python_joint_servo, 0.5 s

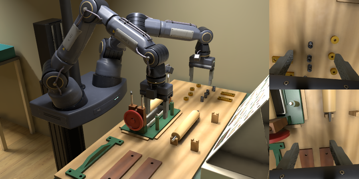R joints -40 48 -52 80 17 66 83, 539 -168 160, 0 0 -100, 100 -1 0, 62. L joints -37 69 -87 79 54 78 50, 548 260 129, -1 0 -100, -100 1 1, 84. Torso joints 551. Base. Camera 995 -989 691, -50 76 -42, 84 54 -5
right.servo_j([-0.690, 0.835, -0.900, 1.396, 0.290, 1.156, 1.451])
right.gripper.move(0.062)
left.servo_j([-0.640, 1.211, -1.515, 1.370, 0.936, 1.369, 0.867])
left.gripper.move(0.084)
torso.move(0.551)
base.move(0.000, 0.000, 0.000)

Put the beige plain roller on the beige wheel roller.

right.servo_j([-0.682, 1.057, -0.822, 1.103, 0.365, 1.250, 1.620])
left.servo_j([-0.263, 1.298, -1.442, 0.862, 0.993, 1.462, 0.974])
left.gripper.move(0.087)
